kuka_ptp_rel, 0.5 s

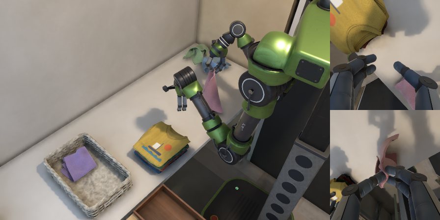R joints 0 4 133 37 -105 145, 452 -146 1067, 4 7 -100, -56 -82 -8, 0, tips 0 -7 142, 12 8 144, -12 8 144. L joints -9 1 127 22 -93 153, 463 116 1012, 0 -1 -100, 72 -69 1, 34, tips 0 26 145, 12 -25 147, -12 -25 146. Torso joints 687. Base. Camera -140 978 2050, 44 -54 -72, -77 -64 1

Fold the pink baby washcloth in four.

R: PTP_REL {A1 -0.38, A2 0.02, A3 -8.71, A4 -1.33, A5 7.76, A6 -4.63}
L: GRIP(34.1)
